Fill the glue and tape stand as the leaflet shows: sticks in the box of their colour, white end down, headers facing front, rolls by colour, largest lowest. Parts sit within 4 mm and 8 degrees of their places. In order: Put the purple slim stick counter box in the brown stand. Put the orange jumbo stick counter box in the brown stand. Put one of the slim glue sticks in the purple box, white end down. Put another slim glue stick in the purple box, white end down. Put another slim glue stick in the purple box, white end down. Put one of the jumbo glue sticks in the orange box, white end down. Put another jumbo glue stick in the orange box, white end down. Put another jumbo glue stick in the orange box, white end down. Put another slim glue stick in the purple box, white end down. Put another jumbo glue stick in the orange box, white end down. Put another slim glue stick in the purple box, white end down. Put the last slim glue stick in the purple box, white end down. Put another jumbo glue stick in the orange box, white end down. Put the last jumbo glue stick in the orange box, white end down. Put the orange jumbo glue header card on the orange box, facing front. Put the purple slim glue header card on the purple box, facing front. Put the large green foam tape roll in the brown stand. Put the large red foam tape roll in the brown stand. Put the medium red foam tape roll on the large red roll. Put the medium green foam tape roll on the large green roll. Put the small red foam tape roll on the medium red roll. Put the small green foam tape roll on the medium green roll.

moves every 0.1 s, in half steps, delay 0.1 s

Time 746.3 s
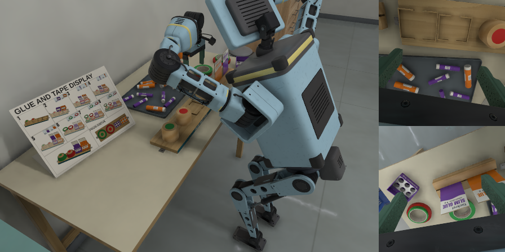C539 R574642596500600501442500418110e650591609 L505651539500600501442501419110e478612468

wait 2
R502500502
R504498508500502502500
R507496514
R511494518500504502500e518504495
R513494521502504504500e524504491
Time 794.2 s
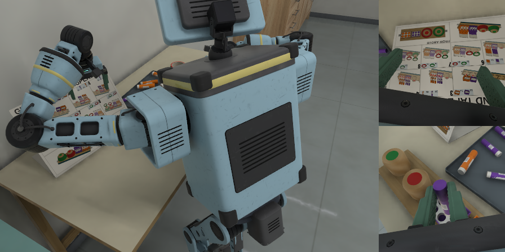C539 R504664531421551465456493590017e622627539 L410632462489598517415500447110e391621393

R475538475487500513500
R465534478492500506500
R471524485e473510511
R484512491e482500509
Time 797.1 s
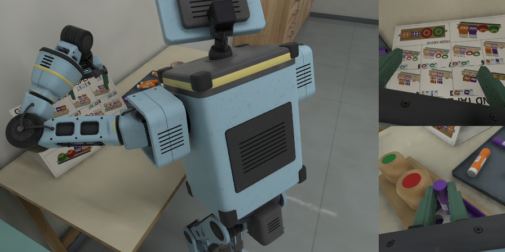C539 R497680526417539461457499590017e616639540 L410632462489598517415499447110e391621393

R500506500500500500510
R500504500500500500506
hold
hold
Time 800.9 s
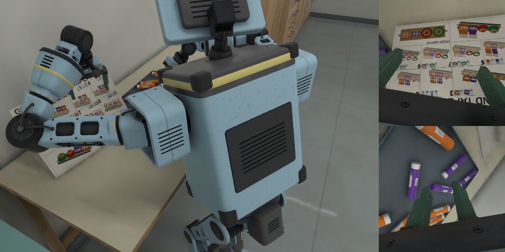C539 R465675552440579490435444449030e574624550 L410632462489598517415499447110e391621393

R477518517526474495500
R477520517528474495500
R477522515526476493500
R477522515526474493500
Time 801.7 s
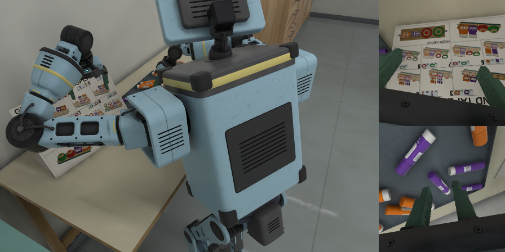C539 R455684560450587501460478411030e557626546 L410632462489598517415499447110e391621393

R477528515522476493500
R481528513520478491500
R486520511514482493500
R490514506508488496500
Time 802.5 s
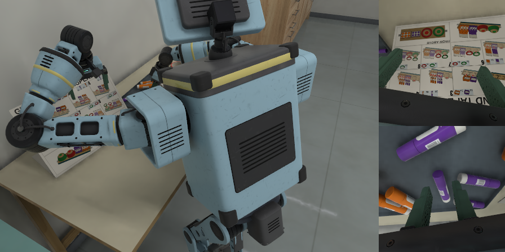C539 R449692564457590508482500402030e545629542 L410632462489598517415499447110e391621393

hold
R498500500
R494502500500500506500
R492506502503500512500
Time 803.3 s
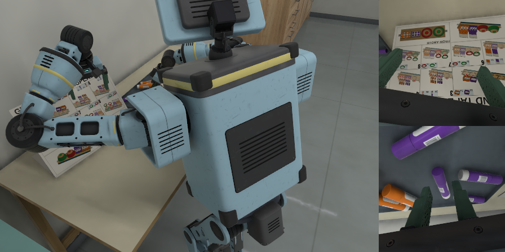C539 R447694565447584510482500402030e549632543 L410632462489598517415499447110e391621393

R488516505503500516500
R492526502501500514500
R496532502
R498530502
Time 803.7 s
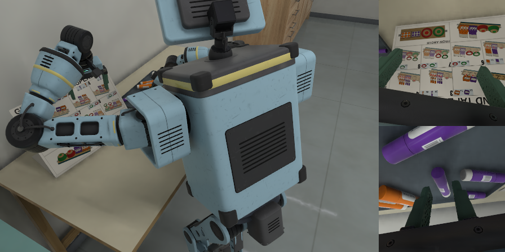C539 R444697566437577512482500402030e551637543 L410632462489598517415499447110e391621393

R498518498
R500506498
hold
hold
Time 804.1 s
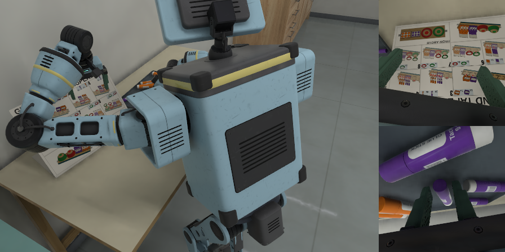C539 R444701566436576512482500402030e550639542 L410632462489598517415499447110e391621393

R500500500500500500496
hold
R500500500500500500496
hold
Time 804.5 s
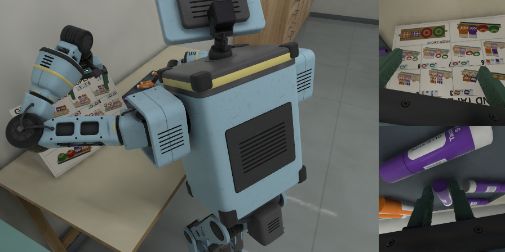C539 R444701566436576512482500402024e551639542 L410632462489598517415499447110e391621393

R500500500500500500496
hold
R500500500500500500496
hold
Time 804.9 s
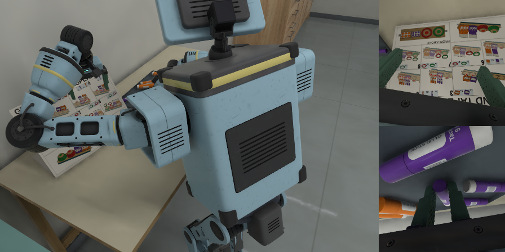C539 R444701566436576512482500402018e551639542 L410632462489598517415499447110e391621393

R500500500500500500496
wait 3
R500480500e502480504
R502456502502500500500
R514432507506498496500
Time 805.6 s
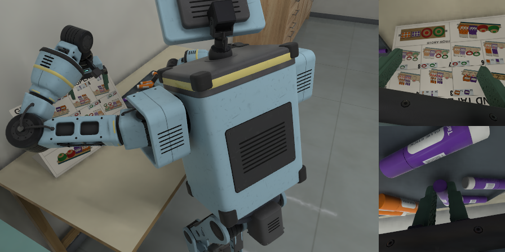C539 R444698566436576512481500402017e551638542 L410632462489598517415499447110e391621393

R533424510510494490500
R551416516515490483500
R567422519521488479500e545426518
R573426519525486477500
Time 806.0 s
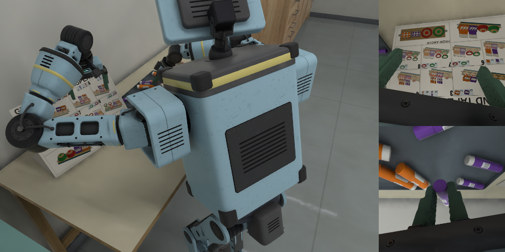C539 R453682568443580516487511401017e557627546 L410632462489598517415499447110e391621393

R573434513523486473500
R568442507523486473500
R566448505523484473500
R564458501521484471500
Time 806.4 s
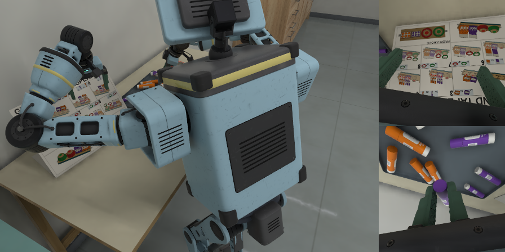C539 R468667570456586526501529404017e566612548 L410632462489598517415500447110e391621393

R560464495521484471500
R556472491521484471500e516454493
R555478487519484469500
R553482485517484469500
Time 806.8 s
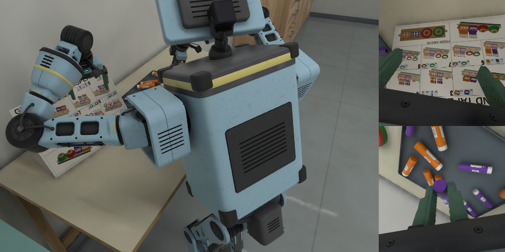C539 R481660569471589535520542411017e572602548 L410632462489598517415499447110e391621393

R549486482517484469500
R549494478517484469500
R545496474517484469500
R543498472515484469500
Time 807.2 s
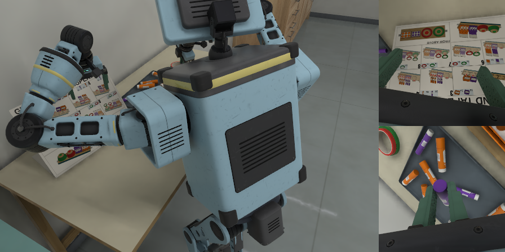C539 R492658564487589544541545421017e574596546 L410632462489598517415499447110e391621393

R541500470512486467500e486476491
R538504466512486467500e481474487
R536504462512486467500e475476487
R534506458510486467500e469482487
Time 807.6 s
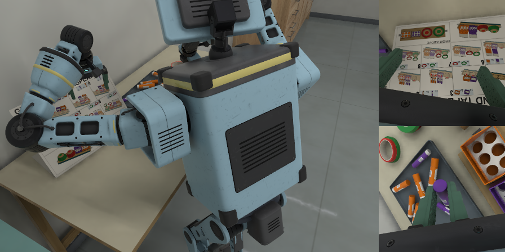C539 R501659557502585552560541431017e571590544 L410632462489598517415499447110e391621393

R530504455510486467500
R528506451508486466500
R525512445508486466500
R521512441508486466500
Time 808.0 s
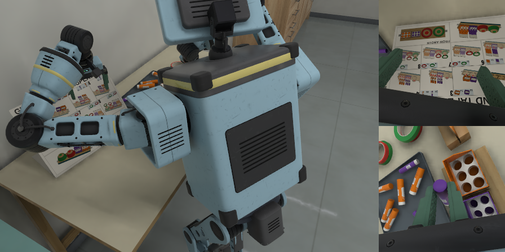C539 R508660547517579559576527441017e564587541 L410632462489598517415499447110e391621393

R519514437506488466500
R513518433506490466500e422500470
R503522436504490466500e410498454
R476534461503492474500e412506452
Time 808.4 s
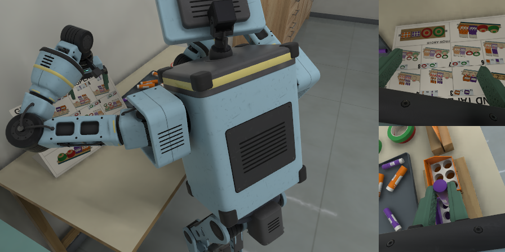C539 R512664533531569566586509450017e549586536 L410632462489598517415499447110e391621393

R454544492501496484500e428522465
R452536510e453526482
R467526516500498500500e478522495
R482514509
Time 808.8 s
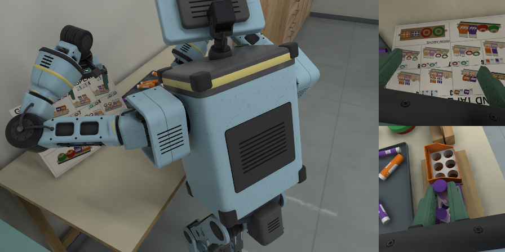C539 R503671531537564567588500452017e534590528 L409632462489598517415499447110e391621393

R494502502
hold
hold
R500512500
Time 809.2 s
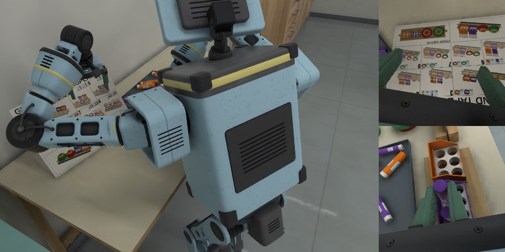C539 R502672532536564568588501453017e533591528 L410632462489598517415499447110e391621394

R500522500498500498500
R500520500
R500512500
R500508500
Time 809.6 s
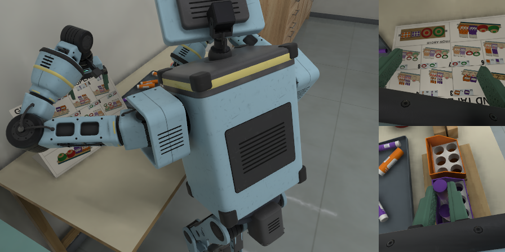C539 R502676532536565567588499453017e532594528 L410632462489598517415499447110e391621394

R500508500
R500508500
R500508500
hold
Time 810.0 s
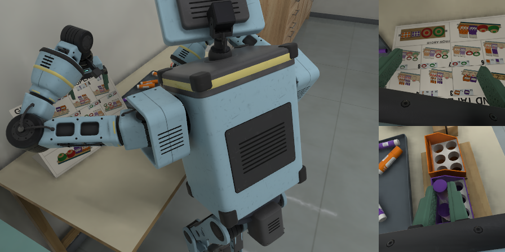C539 R502678532536565567588500453017e531595528 L410632462489598517415499447110e391621394

hold
hold
R500508500
R500514500
R500514500
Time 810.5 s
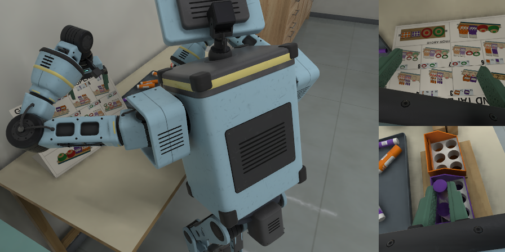C539 R502679532536565567588499453017e531596528 L410632462489598517415499447110e391621394

R500512500
R500510500
R500510498500500500510
R500510500500500500506
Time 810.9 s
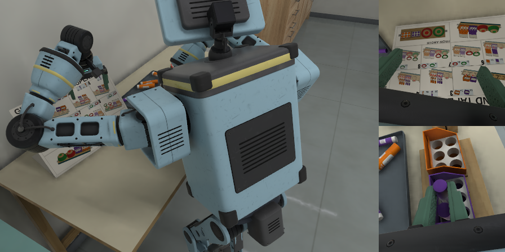C539 R502681532536564567588500453018e530598528 L410632462489598517415499447110e391621394

hold
hold
hold
hold
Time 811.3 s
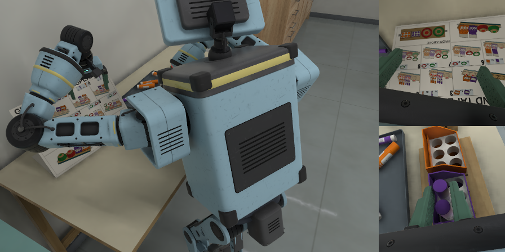C539 R502682532536564567588499453024e530599528 L410632462489598517415499447110e391621394

hold
hold
R496480494
R491460488498500502503
R481446489496500504500
